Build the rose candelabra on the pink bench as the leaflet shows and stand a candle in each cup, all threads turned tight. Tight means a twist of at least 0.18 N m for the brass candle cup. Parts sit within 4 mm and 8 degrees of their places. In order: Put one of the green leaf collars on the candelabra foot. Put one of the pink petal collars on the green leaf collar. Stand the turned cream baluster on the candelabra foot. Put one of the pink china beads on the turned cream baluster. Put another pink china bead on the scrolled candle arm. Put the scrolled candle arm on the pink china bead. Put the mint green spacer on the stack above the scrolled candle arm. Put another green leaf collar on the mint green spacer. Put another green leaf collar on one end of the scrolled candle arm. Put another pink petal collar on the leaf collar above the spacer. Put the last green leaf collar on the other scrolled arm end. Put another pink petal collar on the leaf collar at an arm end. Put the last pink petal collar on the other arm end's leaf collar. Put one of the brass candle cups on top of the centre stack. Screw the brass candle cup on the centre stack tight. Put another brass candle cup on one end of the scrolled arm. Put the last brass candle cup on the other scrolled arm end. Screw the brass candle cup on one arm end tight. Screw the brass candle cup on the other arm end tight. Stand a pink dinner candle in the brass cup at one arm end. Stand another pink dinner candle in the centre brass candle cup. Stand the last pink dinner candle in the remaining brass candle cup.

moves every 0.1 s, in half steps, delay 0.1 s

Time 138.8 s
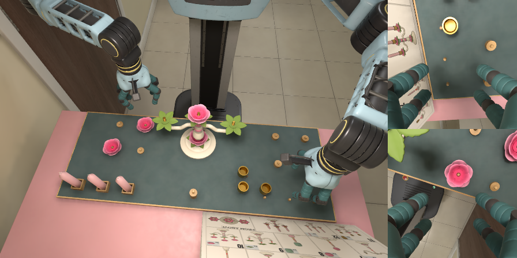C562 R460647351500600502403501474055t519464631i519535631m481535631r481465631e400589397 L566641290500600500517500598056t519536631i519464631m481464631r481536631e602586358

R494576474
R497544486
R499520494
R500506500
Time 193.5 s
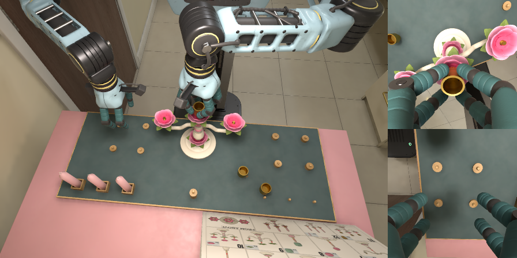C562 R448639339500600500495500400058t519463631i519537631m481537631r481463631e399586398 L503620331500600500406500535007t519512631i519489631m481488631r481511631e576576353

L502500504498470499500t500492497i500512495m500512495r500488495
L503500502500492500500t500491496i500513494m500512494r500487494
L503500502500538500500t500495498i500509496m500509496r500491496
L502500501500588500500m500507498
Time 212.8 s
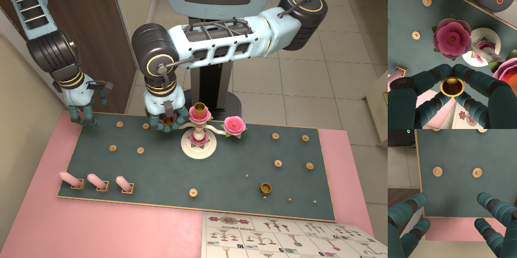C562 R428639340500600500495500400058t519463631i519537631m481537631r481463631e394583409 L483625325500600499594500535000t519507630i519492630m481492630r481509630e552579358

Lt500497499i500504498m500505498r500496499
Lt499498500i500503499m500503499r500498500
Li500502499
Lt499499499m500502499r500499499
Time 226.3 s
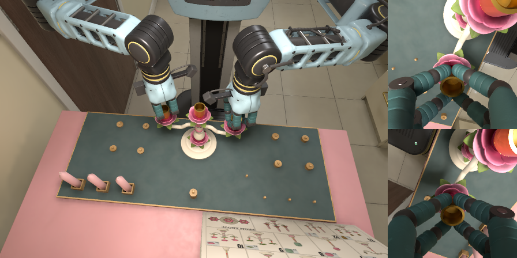C562 R480628335500600500522500402001t519492630i519509630m481509630r481491630e417582377 L527628328500600500495500600000t519507630i519491630m481493630r481508630e597586356

R502498501500642500500t500501499i500498499m500498499r500502499 L501498503500642500500t499499499i500504498m500504498r500496498
R501498503500644500500e501496498 L501500503498644499500
R501498503499644502500r500501499 L499500502498646499500i500503499
R501498503499644502500t500502499i500497498m500496498r500503498 L501500503498646499500t500498499i500505498m500505498r500495498
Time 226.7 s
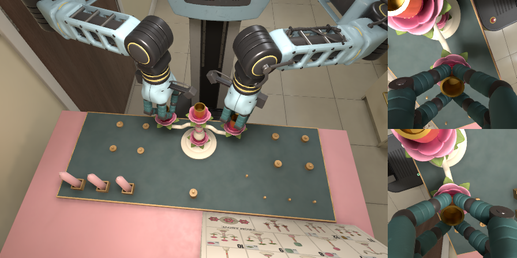C562 R480628335500600501435500424001t519492630i519509630m481509630r481491630e417581377 L527628328500600499577500564000t519508629i519491629m481493630r481508630e597584356

R501498503499646502500t500504499i500494498m500493498r500506498 L501498503500646500500t500496499i500507497m500507497r500492497
R501498503497646501500t500505498i500493497m500492497r500507497 L501498503500644500500t500495498i500509496m500509496r500491496
R501498503498646499500i500492497m500491497r500508497 L501498503501644498500e498492499
R501498503498644499500i500493497m500493497r500507497e499494502 L499498504498644499500i500508497
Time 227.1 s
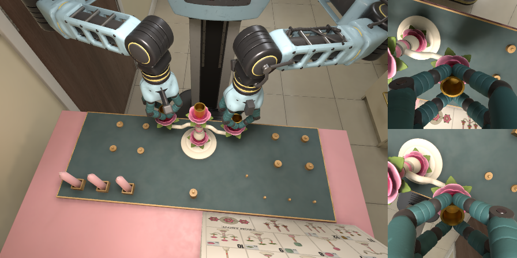C562 R480628335500600500401500487000t519493630i519508630m481508630r481492630e417582377 L527629328500600500600500496000t519507629i519492629m481494630r481508630e597585356

R501498503500644500500t500503499i500495498m500494498r500505498 L501498503498644499500t499496499m500507497r500492497
R501498503500644500500t500502499i500496498m500495498r500504498 L501498503500644500500t499497499i500507498r500493497
R501498503500644500500m500496498r500503498 L501500503501644498500i500506498m500506497
R501498503500644500500t499501500i500497499r500503499 L501500503501644498500t499498499i500505498m500505498r500494498
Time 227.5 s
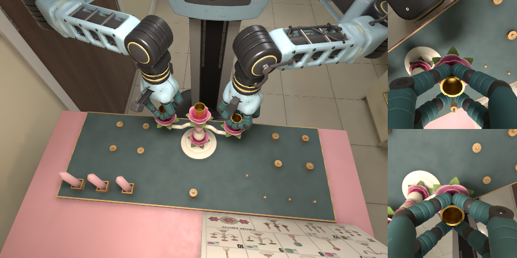C562 R480628335500600500423500564000t519492630i519508630m481508630r481492630e417581378 L527628328500600500564500424000t519507630i519492630m481494630r481508630e597583356

R502498501500644500500m500497499r500503499 L501500503498644499500i500504498m500504498r500495498
R502498501500646500500t499502499i500497498m500496498 L501500503498646499500t499499500m500503499r500496499
R502498501500646500500 L501500503500646500500i500503499
R501498503500646500500t500502499i500497499m500497499 L501500503500644500500e500498500
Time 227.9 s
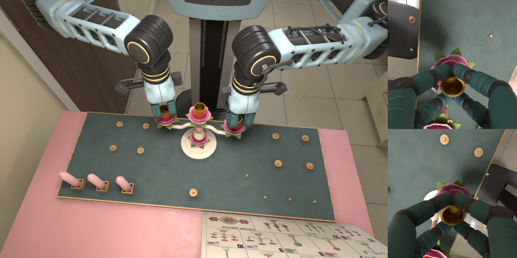C562 R480628335500600500496500600000t519492630i519508630m481508630r481492630e417581378 L527629328500600500486500401000t519508630i519491630m481493630r481508630e597584356

R501498503500644500500 L501500503500622500500t499499499i500502499m500502499r500497498
R501498503500644500500t500503499i500496498m500495498r500504498e504492498 L501498503499582502500t499503500i500498500m500497500r500502500e500500500
R502498501500644500500 L501498503500544500500t500507501i500494501m500492501r500506501
R502498501500644500500t500502499 L501498503500520500500t500508501i500493501m500491501r500508501
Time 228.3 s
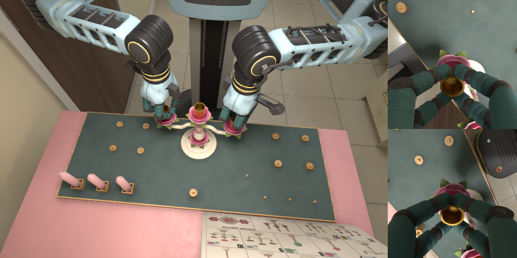C562 R480628335500600499571500570000t519492630i519508630m481508630r481492630e417580378 L527628328500600500436500423005t519510630i519489630m481491630r481510630e597584356

R501498503500620500500m500496498 L501498503500486500500t500507501i500494501m500491501r500508501
R501498503500576500500 L502498501500436500500m500496500r500505500e498492499
L502498501500392500500t500501500i500499500r500502500
L502498501500366500500
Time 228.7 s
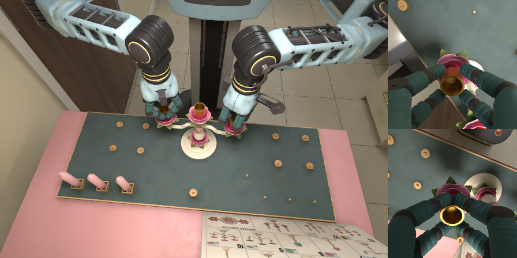C562 R480628335500600500597500524000t519492630i519508630m481508630r481492630e417580378 L527628328500600500457500410017t519517631i519484631m481484631r481517631e597583356

Ri500497499r500503499 L501498503500358500500r500499500
L501500503500356500500
L501500503500356500500
L501500503500356500500e500498500
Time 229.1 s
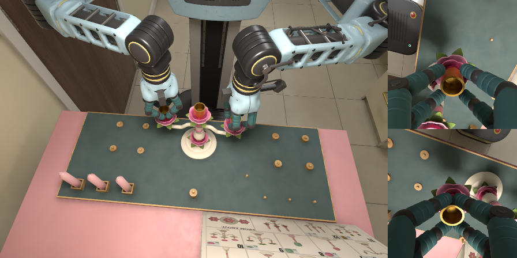C562 R480628335500600500597500523000t519492630i519508630m481508630r481492630e417581378 L527628328500600500537500407016t519516631i519484631m481484631r481516631e597584356

L501498503500356500500
L501498503500356500500
L501498503500356500500
L501500503500356500500
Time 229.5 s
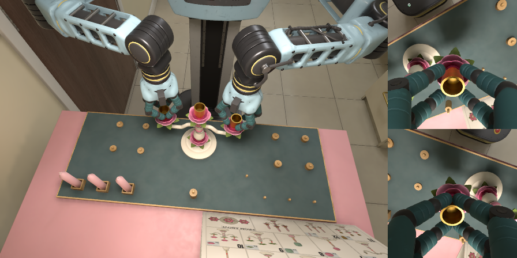C562 R480628335500600500597500523000t519492630i519508630m481508630r481492630e417580378 L527628328500600500594500465016t519516631i519484631m481484631r481516631e597584356

L501500503500356500500e500500500
L501498503500354500500
L502498501499354502500
L502498501499356502500
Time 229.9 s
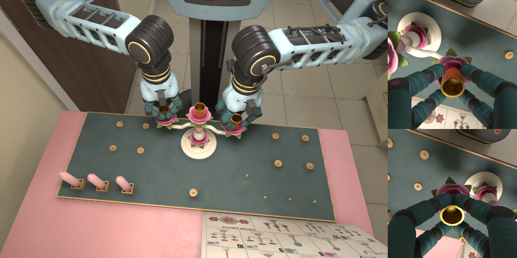C562 R480628335500600500597500523000t519492630i519508630m481508630r481492630e417581378 L527628328500600500589500546016t519516631i519484631m481484631r481516631e597584356

L501500503499356502500
L501500503500356500500
L501498503500356500500e500498500
L501498503500356500500
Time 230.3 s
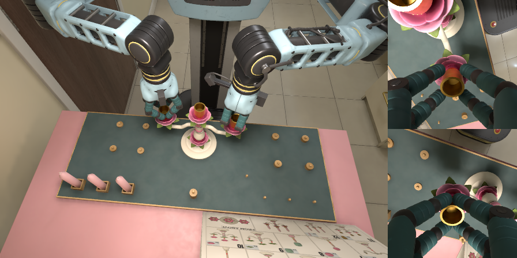C562 R480628335500600500597500523000t519492630i519508630m481508630r481492630e417581378 L527628328500600500515500599016t519516631i519484631m481484631r481516631e597585356

R501498503500502500500t499501500i500498499m500498499r500502499 L501498503500356500500
R501498503500506500500t499497501i500502500m500502500r500498500 L501498503500356500500
R501496503500510500500t499493501i500506501m500506501r500494501 L501500503499356502500t500495500i500504500m500504500r500495500
R501496503500512500500t500492501i500508501m500507501r500492501 L502500501499356502500e500500500
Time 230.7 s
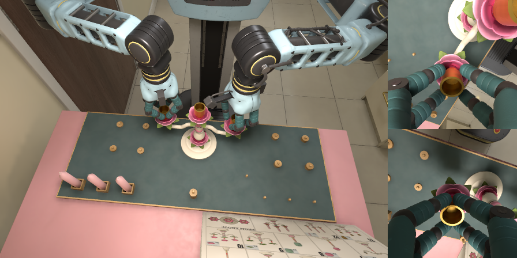C562 R480628335500600500598500521004t519490631i519510630m481510630r481490630e417581378 L527628328500600500446500584015t519515631i519484631m481484631r481515631e597586356

R502496501500486500500t500493500i500508501m500507501r500493501 L501500503500378500500t500495500i500504500m500504500
R502498501500438500500t500497501i500505501 L501500503500418500500t500497500i500504500m500504500r500497500
R500500500500392500500t500499500i500502500m500502500 L501500503500456500500t500498499i500504499m500503499r500496499
R499500502500366500500r500499500 L501500503500478500500t500494498i500508497m500508497r500491497
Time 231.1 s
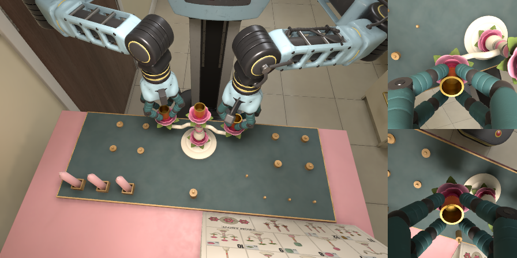C562 R480628334500600500589500545017t518483631i519517631m481516631r481484631e417581377 L527628328500600500409500542005t519510631i519489631m481488631r481510631e597585356

R501498503500358500500r500501500 L501500503500514500500i500508497m500508497
R501498503500356500500r500501500 L501500503500564500500m500508497
R501498503500356500500e504496498 L501500503500610500500t500496498i500507497r500494497
R501500503500356500500 L501498503500634500500m500507497r500493497
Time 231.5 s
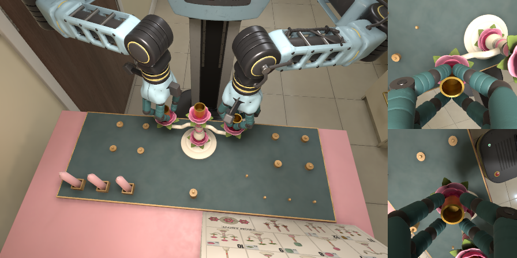C562 R480628334500600500528500596017t518484631i519517631m481516631r481484631e417581377 L527629328500600500423500564000t519507630i519491630m481492630r481507630e597586356

R501500503500380500500 L501498503500618500500
R501500503500424500500 L501498503500574500500t499497499i500507497
hold
Li500506498m500505498r500495498
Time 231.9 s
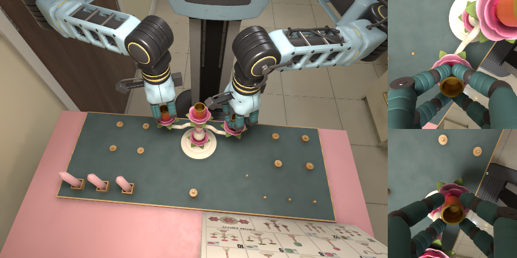C562 R480628334500600500474500597017t518484631i519517631m481516631r481484631e417581377 L527629328500600500465500594000t519507630i519492630m481492630r481507630e597585356

L501498503500502500500t499499500i500504499m500503499r500497499
hold
hold
R501498503500454500500 L501500503500546500500i500503499m500502499r500498499
R501498503500408500500 L501500503500592500500
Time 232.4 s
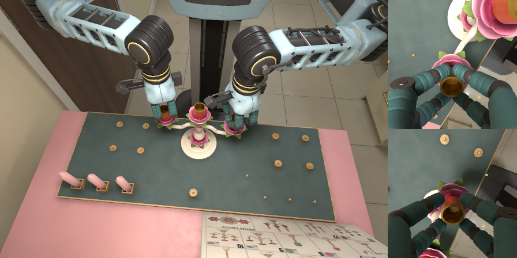C562 R480628334500600500463500593017t518484631i519517631m481516631r481484631e417581377 L527629328500600500477500597000t519507630i519491630m481491630r481507630e597585356

R501498503500370500500 L501500503500630500500e498494499
R501498503498358499500 L501500503500642500500
R499500502498356499500 L499498502500644500500
R499500502500356500500 L499498502500644500500
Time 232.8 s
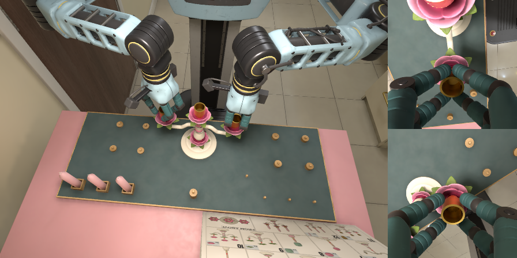C562 R480628335500600500412500547017t518484631i519517631m481516631r481484631e417581377 L527629328500600500545500589000t519507630i519491630m481491630r481508630e597585356

R499500502500356500500e502498497 L499500502500644500500
R501498503500356500500 L501500503500644500500
R501498503500356500500 L501500503500644500500e498492499
R501498503500356500500 L501500503500646500500
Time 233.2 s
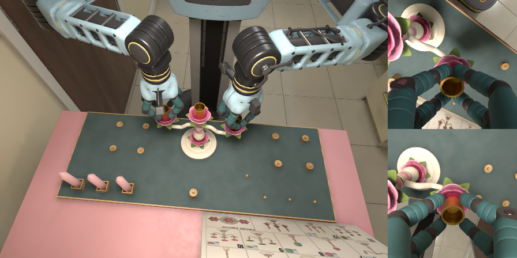C562 R480628334500600500406500467017t518484631i519517631m481516631r481484631e417581377 L527629328500600500596500527000t519507630i519491630m481491630r481508630e597585356

R501498503500356500500 L501498503500646500500
R501498503500356500500 L501498503500646500500
R501500503500356500500 L501500503500644500500
R499500502500354500500t500505500i500495500m500495500r500505500 L501500503498644499500e500496500
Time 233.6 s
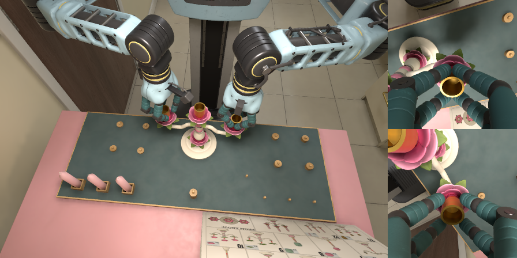C562 R480628334500600500461500408017t518484631i519517631m481516631r481484631e417582377 L527629328500600500585500447000t519507630i519491630m481491630r481508630e597584356

R499498502501354498500 L501500503498644499500
R501498503501362498500t500505500r500505500 L501498503498644499500
R501500503500398500500t500502500r500501500 L501500503500644500500
R501500503500440500500t500503499i500495498m500495498r500506498 L501500503500644500500
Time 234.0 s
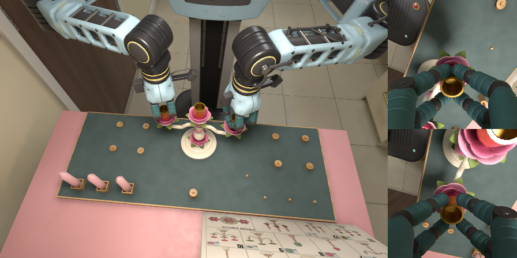C562 R480628335500600500537500407007t519489631i519512631m481512631r481489631e417582377 L527629328500600500518500402000t519507630i519491630m481492630r481508630e597584356

R501500503500472500500t500506497i500490496m500490496r500511495 L501500503500646500500e500498500
R501500503500492500500t500508497i500488495m500488495r500514494 L501498503500638500500t500499500i500502499m500501500r500498499
R501500503500538500500t500507497i500489495m500489495 L501498503500602500500t500499500i500501500r500499500
R501500503500586500500i500491496m500491496e501494498 L501498503500562500500t500501500i500499500m500499500r500501500
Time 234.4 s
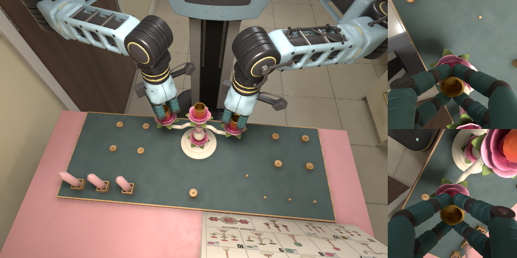C562 R480628335500600500544500410000t519493629i519507629m481507629r481493629e417582377 L527629328500600500444500417000t519507630i519491630m481491630r481508630e597584356

R501500503500624500500i500491496m500491496 L501498503500530500500t500503500i500497500m500497500r500503500
R501498503500640500500m500492497 L501498503500508500500t500506500i500495500m500494500r500505500
R501498503500644500500i500492497 L501498503499462502500m500495500
R502498501500644500500 L501498503499412502500e498494499
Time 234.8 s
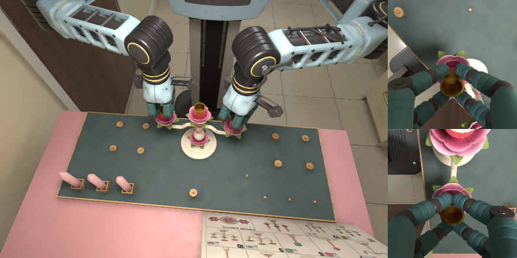C562 R480628335500600500472500404000t519493629i519507629m481506629r481494629e417582378 L527629328500600500437500422009t519512630i519487631m481487630r481512630e597584356

R502498501499644502500 L501498503500376500500t500502500m500499500r500502500
R501498503499644502500i500493497m500494497r500507497 L501498503500360500500t499502500i500498500m500499500r500502500
R501498503499646502500t500504499 L501498503500356500500m500499500r500502500
R502500501500646500500i500494497 L502500501500356500500t499502500m500498501
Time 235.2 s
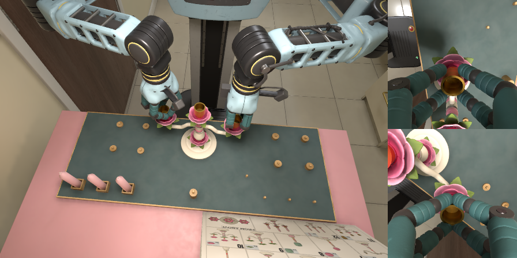C562 R480628335500600500410500456000t519493629i519507629m481506629r481494629e417582377 L527629328500600500507500400014t519515630i519485631m481486630r481514631e597583356

R502500501500646500500t499503499m500495498r500506498e501496498 L502500501500356500500
R502500501500644500500i500494498 L502500501500356500500t500501501
R502498501500644500500t499502499i500495498m500496498r500505498 L502498501500356500500r500501500e500498500
R502500501500644500500i500496499m500497499r500504499 L502498501500356500500
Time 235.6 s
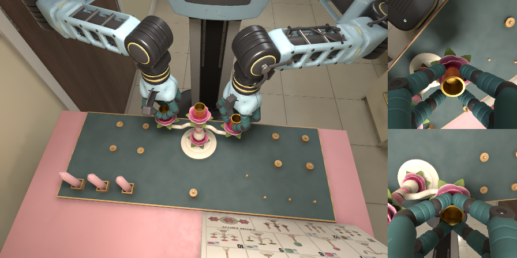C562 R480628335500600500407500538000t519493630i519507630m481506629r481494630e417581377 L527629328500600500578500438016t518516631i519484631m481484631r481515631e597584356

R501500503499644502500t500501500i500497499m500498499r500503499 L501498503500356500500
R501500503499644502500 L501500503500356500500
R501500503499644502500i500497499m500498499r500502499 L501500503499356502500e500502500
R502500501500646500500t499501500i500498500m500499500r500501499 L502500501499354502500
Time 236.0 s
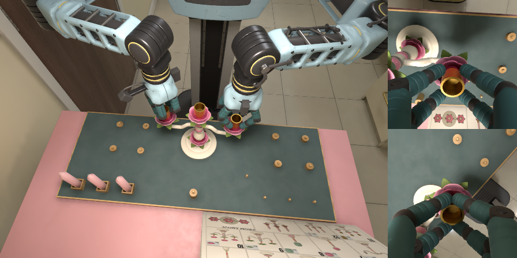C562 R480628335500600500465500594000t519493630i519508630m481507630r481494630e417581377 L527629328500600500599500516016t518516631i519484631m481484631r481516631e597584356

R501500503500646500500t499500500i500499500e501496498 L501498503499354502500
R501500503500646500500m500500501r500501500 L501498503500356500500
R501500503500644500500r500500501 L501498503500356500500
R502500501500644500500t500499500i500501500m500501500 L502500501500356500500
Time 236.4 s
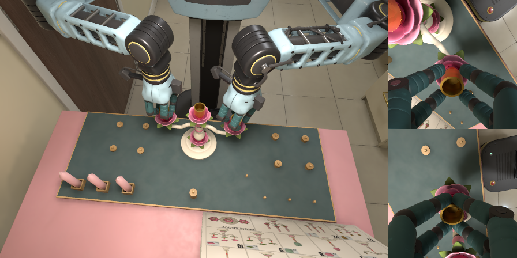C562 R480628335500600500547500588000t519492630i519508630m481507630r481493630e417581377 L527628328501600500554500584016t518516631i519484631m481484631r481516631e597585356

R500500500500644500500m500501500r500499500 L501500503499356502500e500504500
R499500502500638500500e501498498 L501500503499356502500
R501500503500602500500t499498501i500502501m500502501r500497500 L501498503499356502500
R501500503500562500500t499495501i500505501m500506501r500494501 L502498501500356500500t500494499i500504500m500505500r500496500
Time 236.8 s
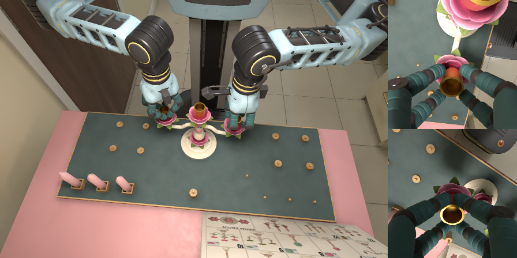C562 R480628335500600500595500531001t519492630i519509630m481508630r481492630e417581377 L527629328500600500474500597016t518516631i519484631m481484631r481516631e597585356

R501498503500530500500t500493501i500507501m500508501r500492501 L499500502500356500500
R499498502500508500500t500493501i500507501m500508501r500491501 L499500502500362500500t500495500i500504500e500502500
R499498502500462500500t500494500m500505500r500493500 L499500502500398500500t500501500i500504500m500504500r500496500
R501498503500412500500t500498500i500502500m500502500r500497500 L501500503500438500500t500499499i500503499m500503499
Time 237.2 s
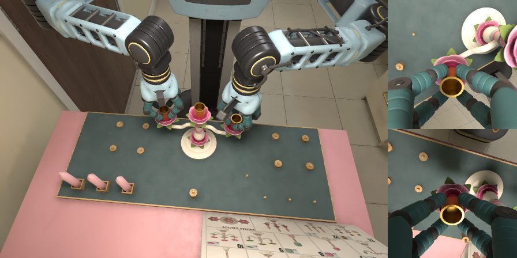C562 R480628334500600500596500529016t519483631i519516631m481516631r481484631e417581377 L527629328500600500412500547007t518512631i519489631m481488631r481512631e597586356

R502498501500376500500 L501498503500470500500t500495498i500507497m500508497r500493497
R501498503500360500500e501498498 L501500503500492500500t500492497i500511495m500513494r500489495
R501498503500356500500r500501500 L501500503500538500500t500494498i500508496m500510495r500492496
R501498503500364500500 L501498503499580502500i500506498m500507497r500494498
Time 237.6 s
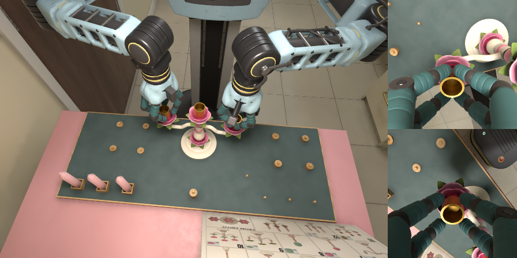C562 R480628334500600500556500583016t519484631i519516631m481516631r481483631e417581377 L527629328500600500410500544000t519508629i519492629m481492629r481508629e597585356

R501500503500402500500 L501498503499578502500m500506498r500495498
L501498503500548500500t500496498i500507497m500507497r500494497
Lt500495498i500509496m500509496r500492496
Lt500497499i500505498m500505498r500496498
